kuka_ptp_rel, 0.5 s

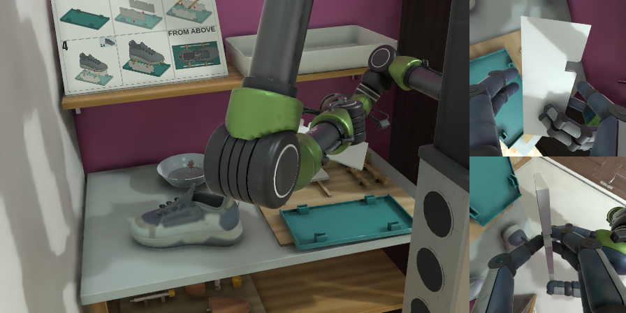R joints -15 1 96 35 -88 -135, 377 46 978, -57 70 -43, -67 -10 74, 2, tips 0 -12 145, 12 7 147, -12 8 146. L joints -45 -38 123 -81 -29 -116, 381 97 994, 70 3 -71, 64 -46 62, 82, tips 0 50 145, 12 -49 147, -12 -49 146. Torso joints 750. Base. Camera -628 509 1458, 89 -19 -42, -23 -97 -5

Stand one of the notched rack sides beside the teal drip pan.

R: PTP_REL {A1 0.05, A2 -0.04, A3 -0.08, A4 0.01, A5 0.07, A6 -0.11}
R: GRIP(0.0)
L: PTP_REL {A1 -3.77, A2 -1.80, A3 2.77, A4 0.79, A5 -3.87, A6 -0.61}
L: GRIP(82.8)
